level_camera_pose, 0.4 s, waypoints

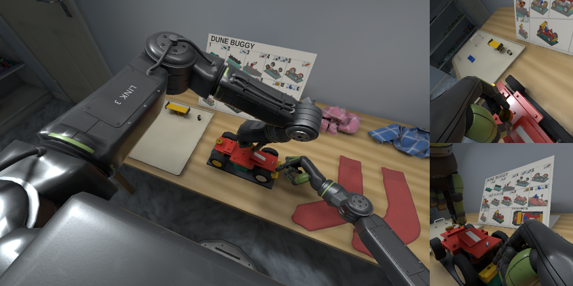R 215 561 292, -81 52 28, 8 -37 93, 0, tips 21 44 80, 18 41 121, 6 43 75, -10 40 66, -22 39 60. L 112 491 337, 0 100 0, 78 0 -62, 16, tips 15 -30 124, 24 -62 125, 7 -61 125, -10 -43 56, -22 -42 51. Base. Head 22 55. Camera 624, 0 82 58, 100 0 0
R554640323419552528508463593000t500500500i500500500m500500500r500500500l500500500 L528623334500600500578500438016t500500500i500500500m500500500r500500500l500500500 B500500500 E500500

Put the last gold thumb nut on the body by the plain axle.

R555642323420553528509465593000t500499499i500496498 L547623327500600499582500442002t501487496i499508497m499504498r500501500l501500501 E496499
